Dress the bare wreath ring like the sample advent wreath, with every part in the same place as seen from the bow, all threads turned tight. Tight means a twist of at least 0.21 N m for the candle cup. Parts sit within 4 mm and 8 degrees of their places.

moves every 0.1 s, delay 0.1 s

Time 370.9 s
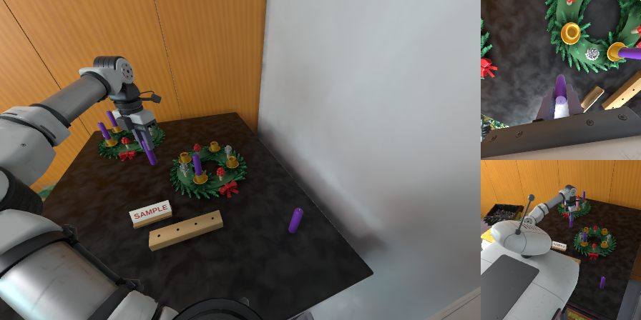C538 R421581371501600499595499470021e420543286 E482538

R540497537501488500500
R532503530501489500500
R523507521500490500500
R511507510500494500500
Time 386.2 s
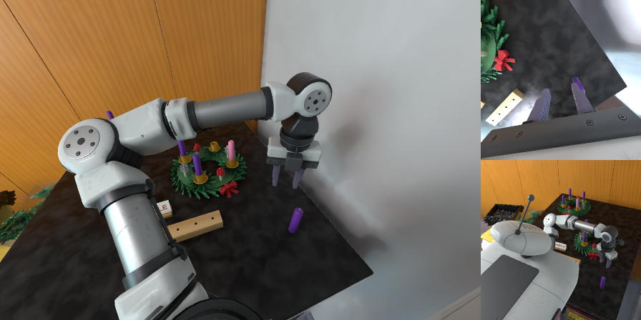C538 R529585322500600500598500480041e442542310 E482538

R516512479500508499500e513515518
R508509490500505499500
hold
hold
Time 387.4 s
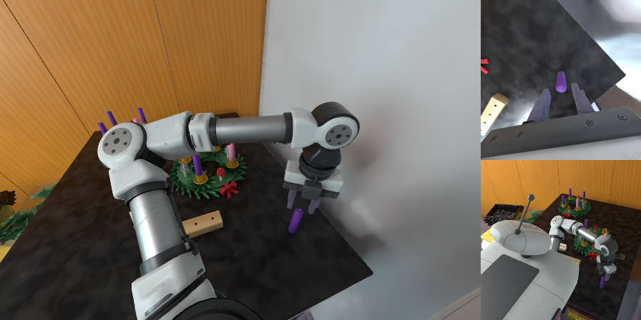C538 R535596314500600499595500470041e445549316 E482538

R500520500
R500511500
R500504500
hold
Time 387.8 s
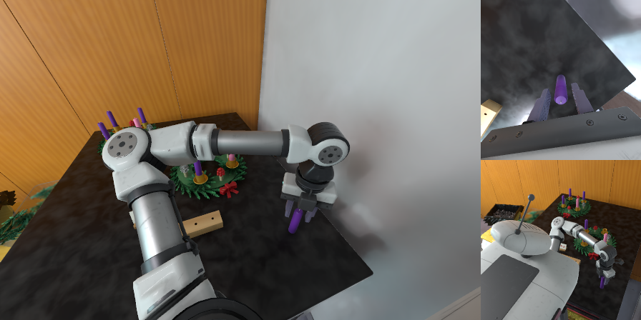C538 R535603314500600499595500470041e445551316 E482538

R500500500500500500477
hold
hold
hold
hold
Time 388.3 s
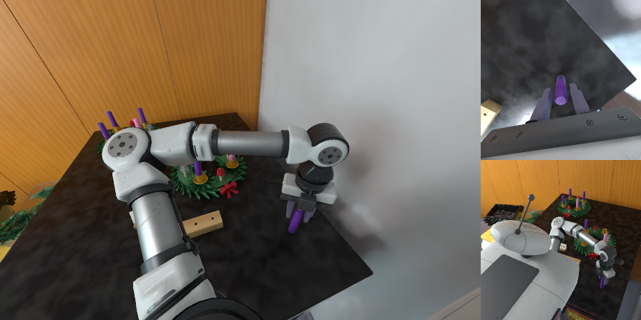C538 R535603314500600499595500470028e445551316 E482538

hold
hold
R500500500500500500496
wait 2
R500486500
R500470500e502492497
R500455501
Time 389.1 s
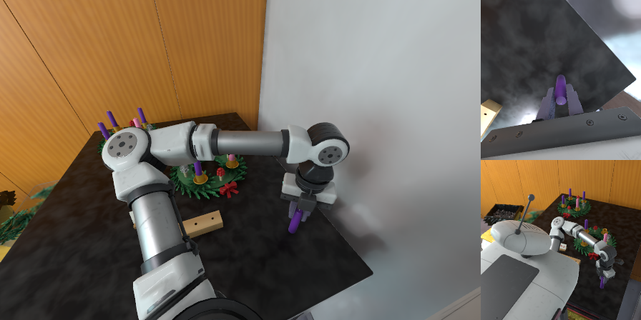C538 R535601314500600499595500470021e445550316 E482538

R499448504
R496448514499502500500
R492454525499504500500
R488468539500507500500
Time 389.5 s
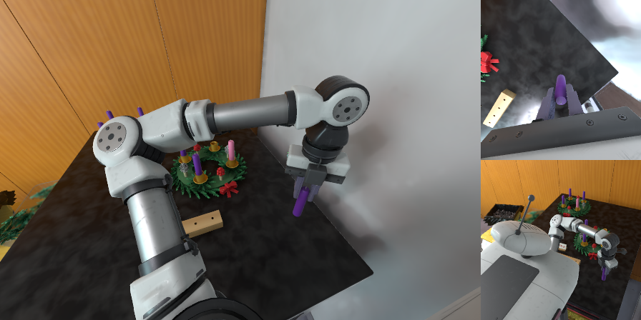C538 R534581317500600499595500469021e446544314 E482538

R486482550501510500500
R484494555500511500500e502516510
R484500556500511500500e501509506
R484502556501511500500e502500502
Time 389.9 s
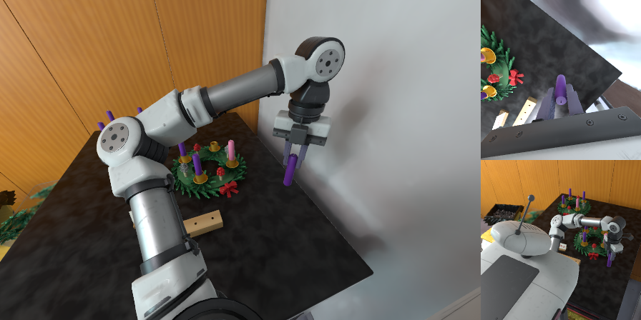C538 R529571335500600498591499458021e447546315 E482538

R483501556501511501500
R483501557501511501500
R484502557501511500500
R483502557501510500500
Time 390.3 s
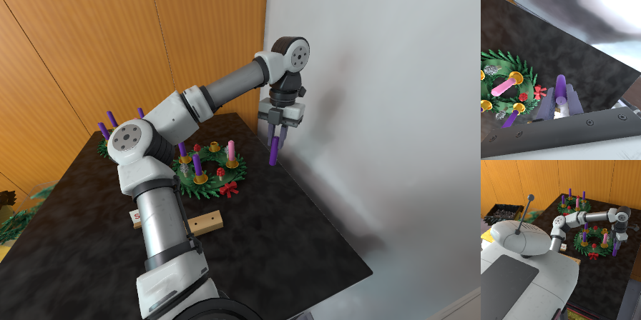C538 R522572358500600498583499444021e450547318 E482538

R480501555501510500500
R477501554501511500500
R473501552501511500500
R466502547501511501500
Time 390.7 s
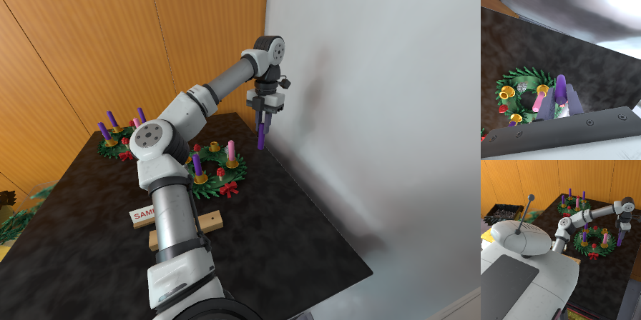C538 R514572381501600498574498432021e456549322 E482538

R460501542501511501500
R454501535502511501500
R449501528501511501500
R445501521501510500500
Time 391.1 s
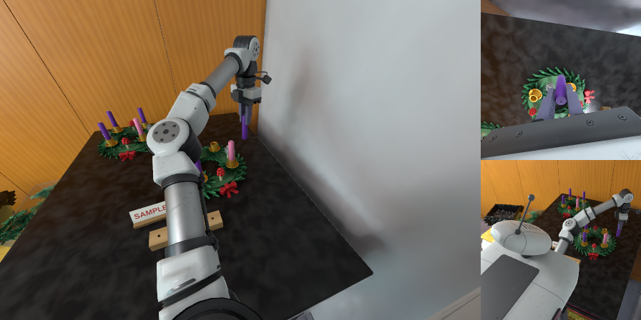C538 R496573399500600499561499421021e462549324 E482538

R444503516501509500500
R445509513501509501500
R451516511500509501500
R465523508
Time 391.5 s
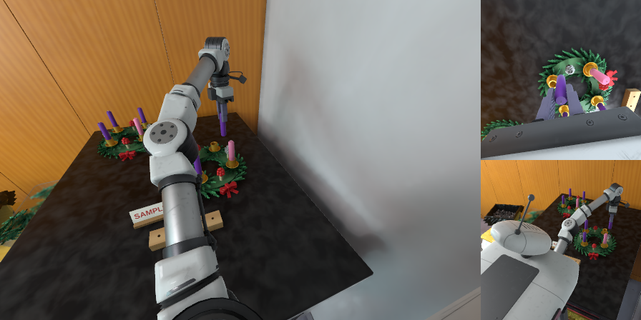C538 R473575406500600499549499413021e459551324 E482538

R481525505
R493517502
hold
hold
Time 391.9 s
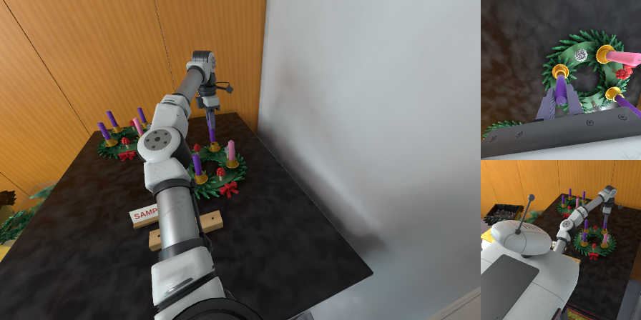C538 R466583407500600499547499412021e456554323 E482538

hold
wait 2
R502503501
R502507501501501500500
R502510501
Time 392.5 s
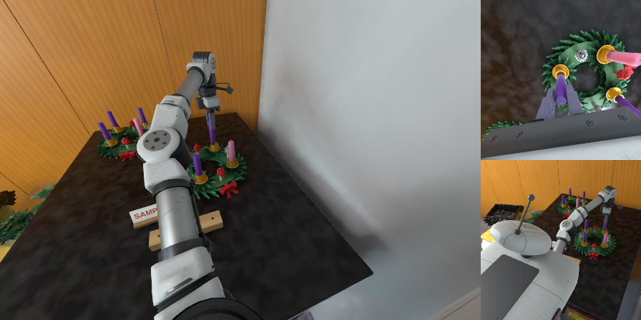C538 R466583407500600499547499412021e455554323 E482538

R500510500500500500500
R500509500
R500510500
R500510500
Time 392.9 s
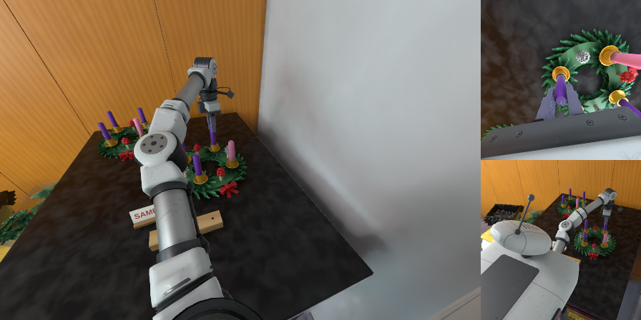C538 R467587408500600500547500411021e453557323 E482538

R500509500
R500505500
hold
hold
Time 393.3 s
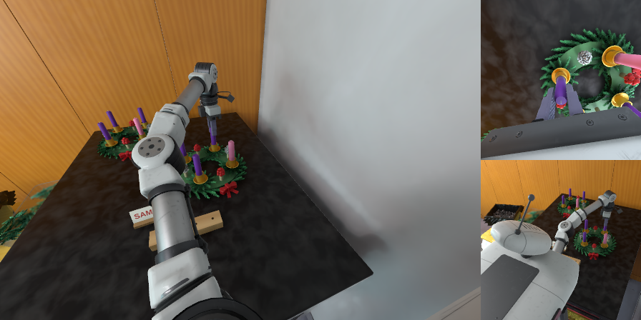C538 R467591408500600500547500411021e452558323 E482538

R500500500500500500511
hold
hold
hold
hold
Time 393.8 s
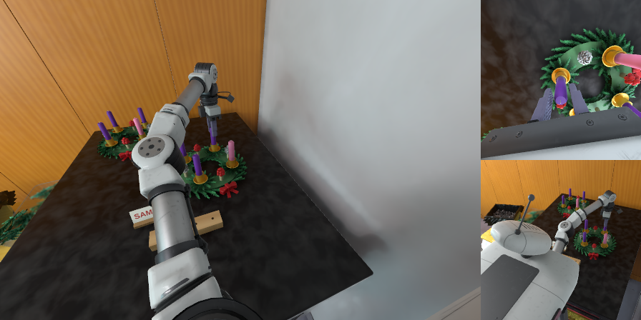C538 R467591408500600500547500412032e451558323 E482538

hold
hold
hold
R500487500
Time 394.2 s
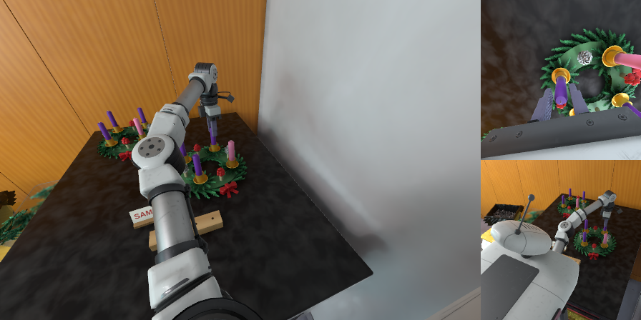C538 R467591408500600500547500412032e451558323 E482538

R501473498500500500540
R506461490500500500540
R511460480500500500540
R517467467500500500540
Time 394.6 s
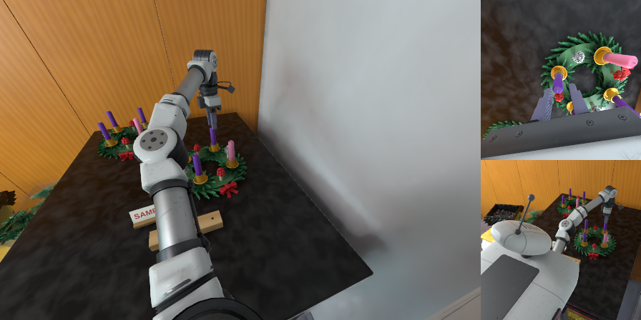C538 R469577404500600500547500412032e453551321 E482538

R521478458500500500540
R524488453500500500540e467489474
R526492451499500500540
R527495450499500500537
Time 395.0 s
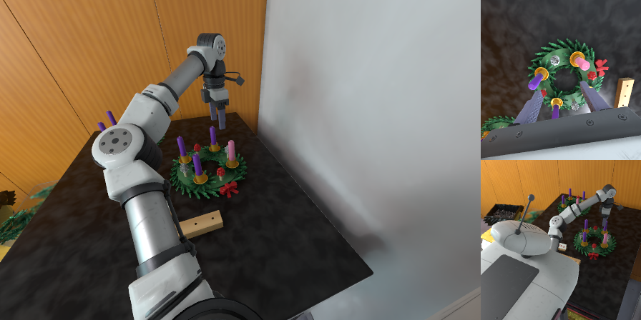C538 R477571388499600500547501412072e444548314 E482538

R526495450
R526495451
R526495451
R527495451
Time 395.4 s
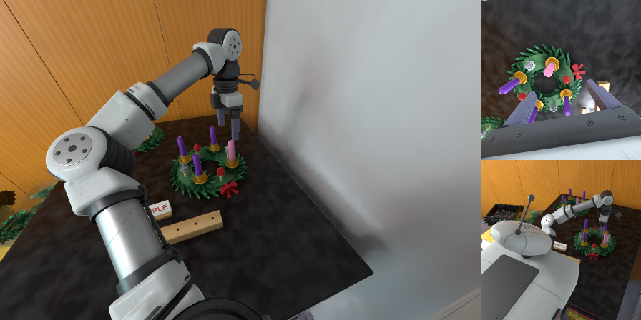C538 R488568368499600500547501412103e435545305 E482538

R526495450
R526495450
R526495451
R527496452
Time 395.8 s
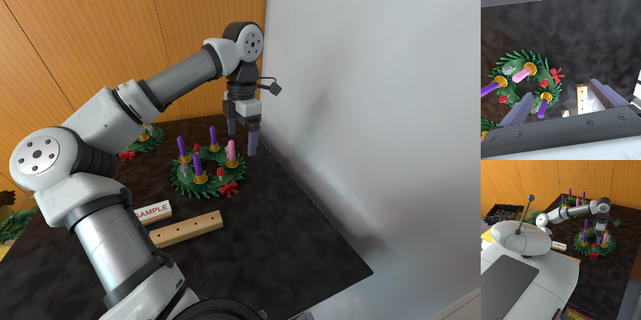C538 R498566347499600500547501412109e431542299 E482538

R525499454
R520505463e499502501
R514508474e498508505
R507507487e499506504
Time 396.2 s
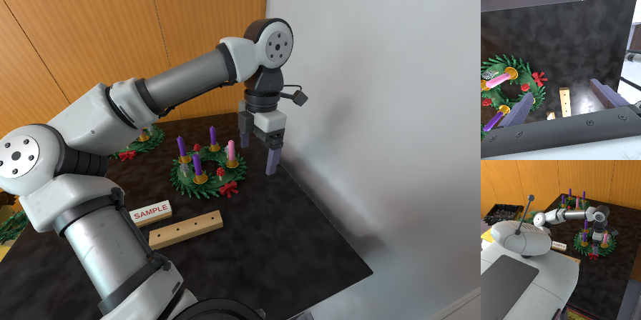C538 R507566331499600500547501412109e430539297 E482538

hold
R501500499
hold
hold
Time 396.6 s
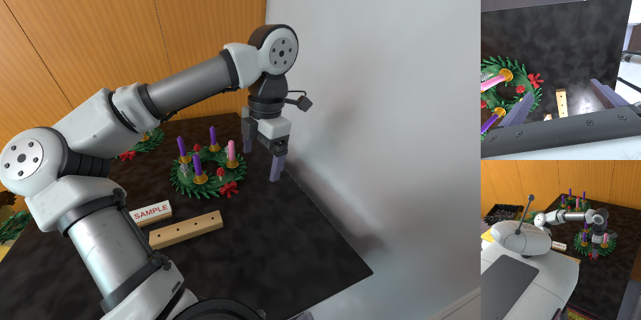C538 R508568328500600500547500412109e430541297 E482538

hold
hold
hold
hold
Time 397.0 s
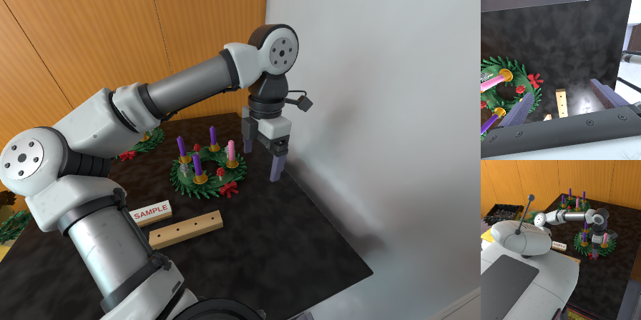C538 R508568328500600499547500412109e430541297 E482538

hold
hold
